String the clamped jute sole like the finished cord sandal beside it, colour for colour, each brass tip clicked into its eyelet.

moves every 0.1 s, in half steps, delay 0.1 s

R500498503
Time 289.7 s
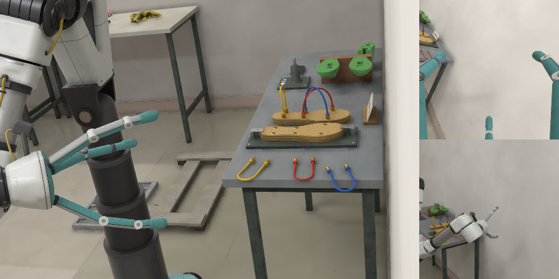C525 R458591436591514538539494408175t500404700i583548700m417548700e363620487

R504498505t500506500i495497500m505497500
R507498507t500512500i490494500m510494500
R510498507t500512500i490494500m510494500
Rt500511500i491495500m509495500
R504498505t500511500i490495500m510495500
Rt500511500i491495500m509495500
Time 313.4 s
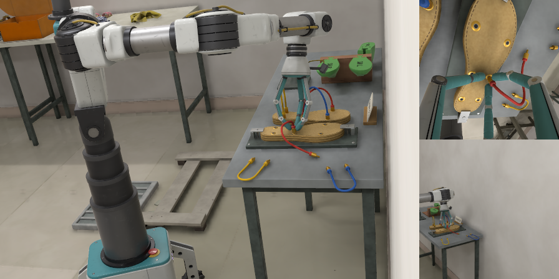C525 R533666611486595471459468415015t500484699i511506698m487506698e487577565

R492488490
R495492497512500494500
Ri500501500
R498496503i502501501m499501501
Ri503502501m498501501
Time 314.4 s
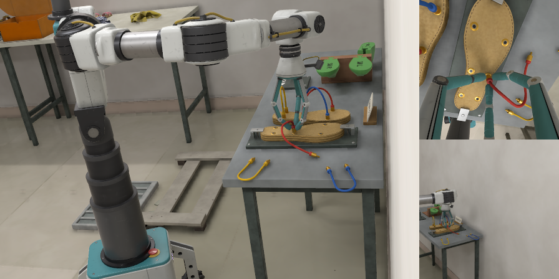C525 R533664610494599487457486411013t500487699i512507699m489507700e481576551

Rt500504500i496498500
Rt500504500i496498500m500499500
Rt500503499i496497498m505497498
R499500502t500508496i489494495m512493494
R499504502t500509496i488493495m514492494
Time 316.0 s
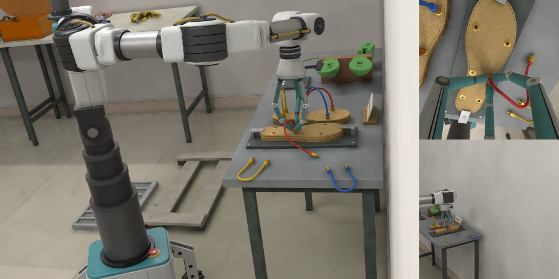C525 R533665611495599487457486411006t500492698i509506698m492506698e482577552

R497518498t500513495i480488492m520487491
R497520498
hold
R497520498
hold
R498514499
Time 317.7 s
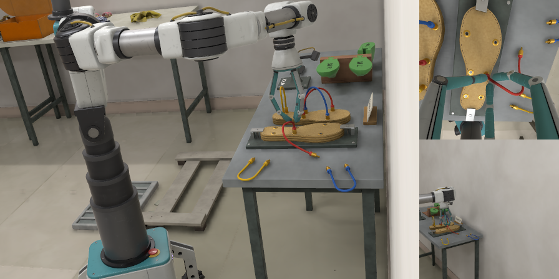C525 R533656610503599483438489422013t500489697i512508698m489508699e480573550

R504408432495566455500t500495502i503501501m496501501
R506454404498566454500t500497501
R507520400502566452500t500498500
R504574415503564451500
R499608446507562449500t500499500
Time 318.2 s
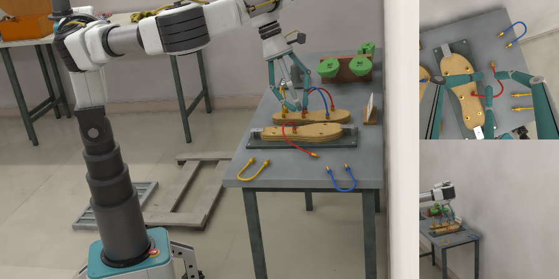C525 R536645593526593474409514460023t500482699i515509699m484509700e472565539

R498618472510560448500
R494608488512556448500e504548498
R494588498515550452500e508546506
R493560503512538462500e509536509
R495538504508526474500e505530503
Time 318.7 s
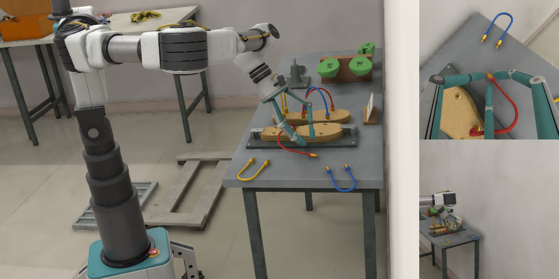C525 R537666587546582465413549500023t500482699i515509699m484509700e470575535

R496518502505514486500e502516501
hold
hold
hold
hold
R503494500503502492500t500502499i497498499m504498498
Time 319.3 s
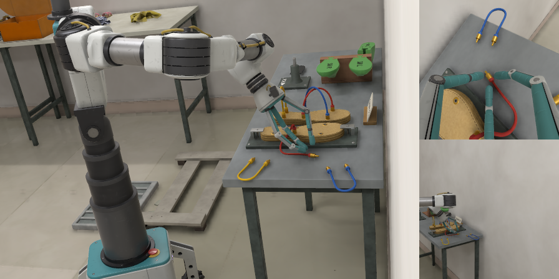C525 R537670587549579464417556509023t500482699i515509699m484509700e471578536

R505494496508506481500t500509497i488493496m513493495
R505512493519510467500t500502500i496498499m504498499
R503532492526512457500t500509498i489494496m511493496
R500538493525512461500t500496502i507504503m492504503
R500528497518508471500
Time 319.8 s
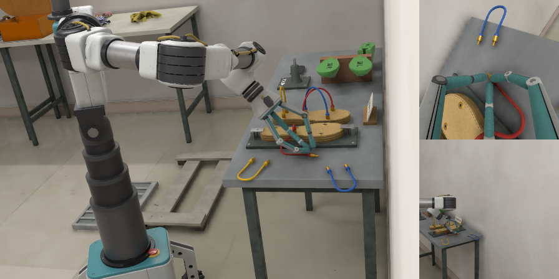C525 R539672586562572469430569520002t500490697i506503696m495503696e468581533

R499512502512504484500
Rm496504502
Ri501501500m498502501
Rm498502501
R499500502
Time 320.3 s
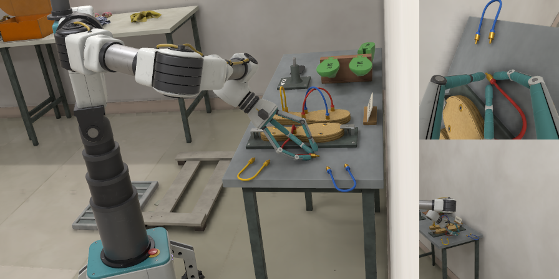C525 R540675586568568472438574527019t500484699i514508699m486508700e465585530

hold
Ri486493495m508496500
Rm514493495
Ri486493494
Ri486494494
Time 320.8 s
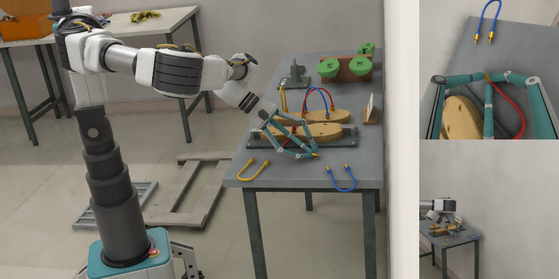C525 R540675586568568472438573527011t500484699i508502697m489504699e465586530

Ri485497494
Ri486498495
Ri488500496
hold
hold
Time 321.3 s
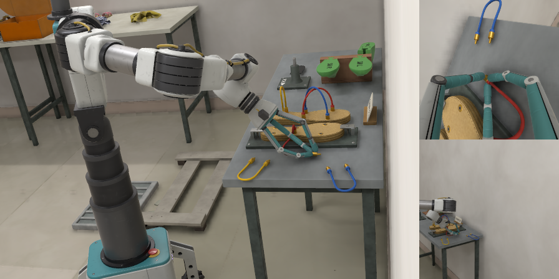C525 R540675586568568472438573527010t500484699i506500696m488503698e465586530

hold
R497492500
R497486500
R499474502e496486495
R499464504497500500500e500478497
R500452507492496504500
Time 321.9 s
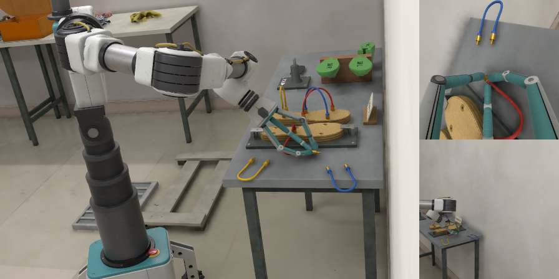C525 R540673585568568472438573527010t500484699i506500696m488503698e465585530

R502446511481488509500
R504442515466476520500
R508444520450466529500
R512446528439458538500
R515452535436452543500
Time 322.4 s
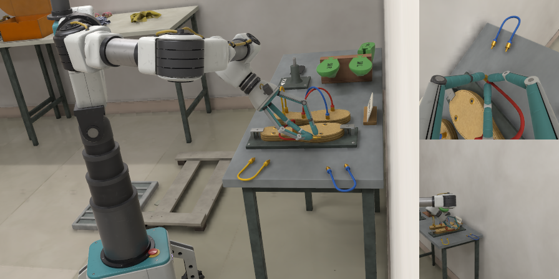C525 R541662588564569467427568501010t500484699i506500696m489503698e468578533

R517456542435450547500
R519462545437450551500e550452582
R523468548439448552500e549454591
R525474552440448553500
R525480552444446556500
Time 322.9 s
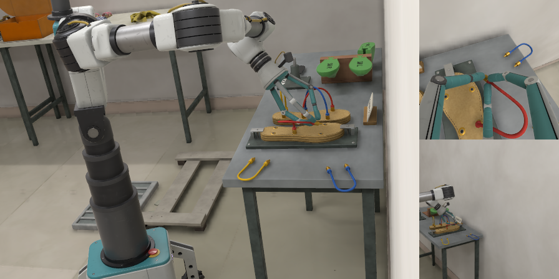C525 R545655595552573455419527449010t500484699i506500696m489503698e479567549

R525484554447446558500
R525490554449446559500
R527496556450446560500
R527502556453446563500
R525506554457446565500
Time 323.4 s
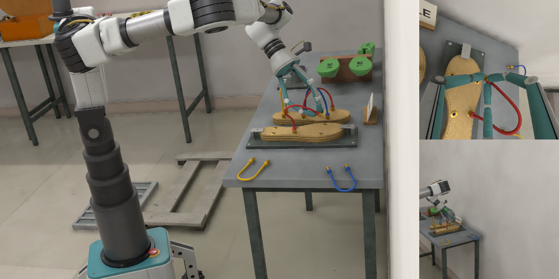C525 R550653606540574445446471421010t500484699i506500696m489503698e487563569

R524510553458444566500
R525514552463444567500
R521522547467448565500
R518526540470452560500
R512528528477462547500
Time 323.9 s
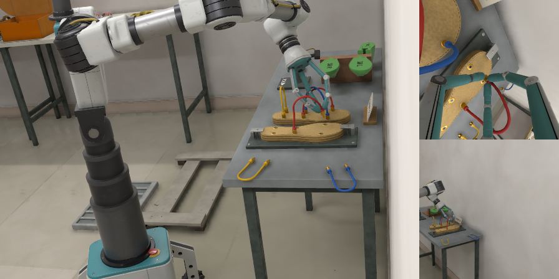C525 R555656616526573437501435424010t500484699i506500696m489503698e492566590

R506526519484474533500
R503518510493486517500
R499512504
hold
hold
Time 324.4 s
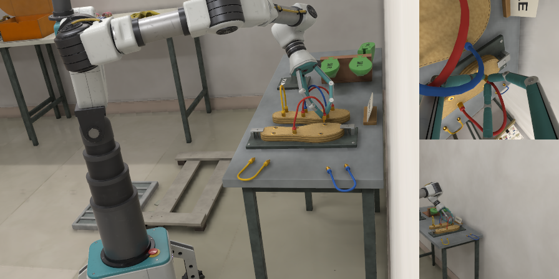C525 R556661619522573435525431432010t500484699i506500696m489503698e492572599

hold
hold
hold
hold
hold
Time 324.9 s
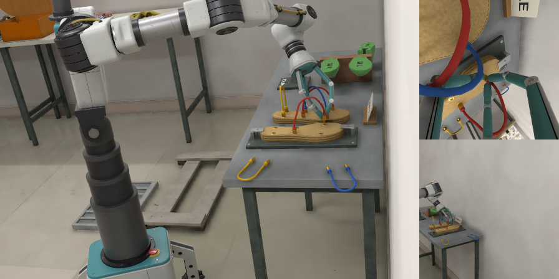C525 R556661619522573435525431432010t500484699i506500696m489503698e493572599

R499502504497500498500
R498508506493500495500
R498510506
R498508503495500497500
R497506500
R496504499
